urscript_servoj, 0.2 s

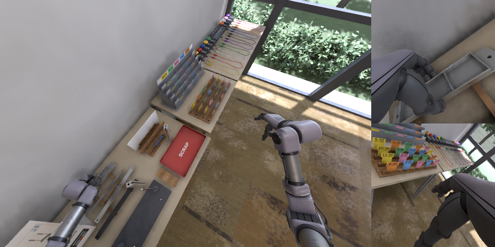R joints 8 35 117 30 -84 15, 500 -400 293, 0 0 -100, 100 0 0, 96, tips 15 -12 123, 26 105 124, 5 106 125, -16 106 122, -40 102 103. L joints -31 41 93 12 -54 79, 249 562 27, -11 -18 -98, -46 -86 21, 50, tips 15 -15 124, 23 -80 125, 5 -80 126, -11 -40 65, -27 -38 59. Torso joints 538. Base. Head 0 63. Camera 223 0 891, 45 0 -89, 0 -100 0
servoj([0.1411, 0.6073, 2.0444, 0.5259, -1.4684, 0.2645]) # right
rq_move(0) # right
set_thumb([0.015, -0.012, 0.123]) # right
set_index([0.026, 0.105, 0.124]) # right
set_middle([0.005, 0.106, 0.125]) # right
set_ring([-0.016, 0.106, 0.122]) # right
set_little([-0.040, 0.102, 0.103]) # right
servoj([-0.5429, 0.7207, 1.6218, 0.2094, -0.9339, 1.3862]) # left
rq_move(122) # left
set_thumb([0.015, -0.015, 0.124]) # left
set_index([0.023, -0.080, 0.125]) # left
set_middle([0.005, -0.080, 0.126]) # left
set_ring([-0.011, -0.040, 0.065]) # left
set_little([-0.027, -0.038, 0.059]) # left
set_torso([0.538])
set_base([0.000, 0.000, 0.0000])
set_head([-0.0003, 1.0997])

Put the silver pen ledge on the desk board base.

rq_move(165) # left
set_thumb([0.017, -0.043, 0.118]) # left
set_index([0.023, -0.066, 0.123]) # left
set_middle([0.005, -0.065, 0.122]) # left
set_ring([-0.011, -0.040, 0.063]) # left
set_little([-0.027, -0.038, 0.057]) # left
